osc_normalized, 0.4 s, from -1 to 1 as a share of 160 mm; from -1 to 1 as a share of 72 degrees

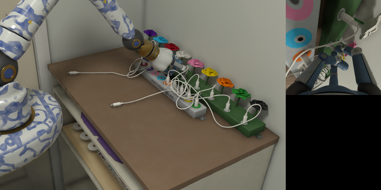R 703 4 906, 76 -18 -63, 60 -17 78, 18, tips 0 28 103, 9 7 142, -9 7 142. Base. Camera -67 -922 1585, 45 70 -55, 85 -52 4

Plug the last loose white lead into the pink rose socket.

[0.000, 0.000, 0.000, 0.000, 0.000, 0.000, 0.54, 0.000, 0.000, 0.000, 0.010, 0.001, 0.021, -0.015, 0.001, 0.021, 0.000, 0.000, 0.000]
